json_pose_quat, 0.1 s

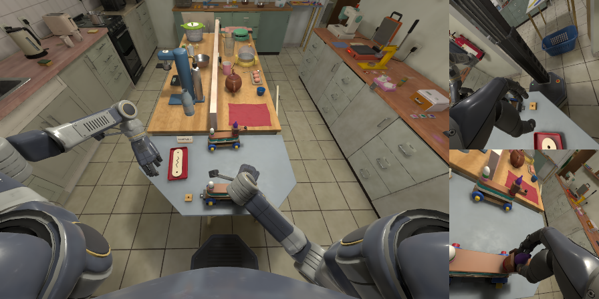R 369 -75 189, 0 1 -100, 93 -37 0, 17, tips 11 29 124, 24 60 125, 7 63 126, -10 40 59, -21 40 53. L 406 303 242, 0 -1 -100, 86 52 -1, 45, tips 15 -17 124, 24 -77 126, 6 -77 125, -10 -40 66, -21 -39 59. Base. Head 0 54. Camera 107 1 794, 58 0 -82, 0 -100 0
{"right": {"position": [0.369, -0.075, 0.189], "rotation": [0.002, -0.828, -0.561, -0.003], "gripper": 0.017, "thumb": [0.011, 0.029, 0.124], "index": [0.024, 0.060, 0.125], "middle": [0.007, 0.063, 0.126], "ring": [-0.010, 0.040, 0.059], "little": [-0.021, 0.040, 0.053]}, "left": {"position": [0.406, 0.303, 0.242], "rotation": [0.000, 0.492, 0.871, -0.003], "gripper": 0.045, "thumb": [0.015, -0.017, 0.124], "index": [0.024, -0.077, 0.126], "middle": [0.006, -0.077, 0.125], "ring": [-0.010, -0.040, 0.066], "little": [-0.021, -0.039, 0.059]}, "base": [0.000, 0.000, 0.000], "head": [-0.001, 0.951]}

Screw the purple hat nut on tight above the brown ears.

{"right": {"position": [0.367, -0.074, 0.189], "rotation": [-0.002, -0.858, -0.513, 0.000], "gripper": 0.002, "thumb": [0.020, 0.056, 0.114], "index": [0.022, 0.048, 0.120], "middle": [0.005, 0.048, 0.119], "ring": [-0.010, 0.041, 0.057], "little": [-0.021, 0.041, 0.052]}, "left": {"ring": [-0.010, -0.040, 0.065]}, "head": [-0.002, 0.949]}
